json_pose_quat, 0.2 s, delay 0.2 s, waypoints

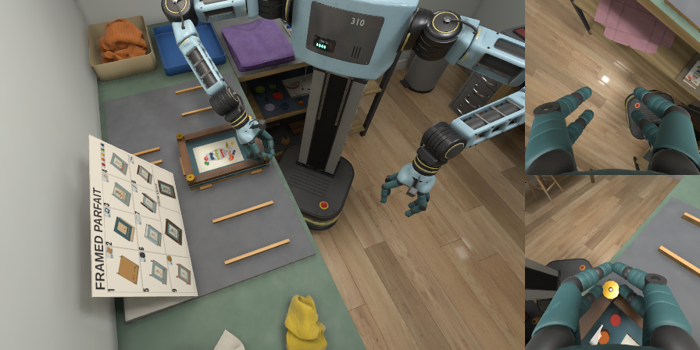R 382 -104 863, 6 66 -75, 100 -9 0, 0, tips 18 -6 130, 19 8 130, -19 16 131, -19 -22 131. L 403 313 904, 24 -4 -97, -17 -99 0, 55, tips 19 35 131, 19 -35 131, -19 -35 131, -19 35 131. Base. Camera 908 134 1636, -49 -24 -84, -43 90 -1
{"right": {"position": [0.382, -0.104, 0.863], "rotation": [0.240, -0.689, -0.631, -0.264], "gripper": 0.000, "thumb": [0.018, -0.006, 0.130], "index": [0.019, 0.008, 0.130], "middle": [-0.019, 0.016, 0.131], "ring": [-0.019, -0.022, 0.131]}, "left": {"position": [0.403, 0.313, 0.904], "rotation": [0.011, 0.989, -0.082, 0.122], "gripper": 0.055, "thumb": [0.019, 0.035, 0.131], "index": [0.019, -0.035, 0.131], "middle": [-0.019, -0.035, 0.131], "ring": [-0.019, 0.035, 0.131]}, "base": [0.000, 0.000, 0.000]}

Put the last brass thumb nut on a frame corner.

{"right": {"gripper": 0.024, "thumb": [0.018, -0.023, 0.131], "index": [0.019, 0.024, 0.131], "middle": [-0.019, 0.024, 0.131], "ring": [-0.019, -0.025, 0.131]}, "left": {"position": [0.403, 0.313, 0.905], "thumb": [0.019, 0.036, 0.131], "index": [0.019, -0.036, 0.131], "middle": [-0.019, -0.036, 0.131], "ring": [-0.019, 0.036, 0.131]}}
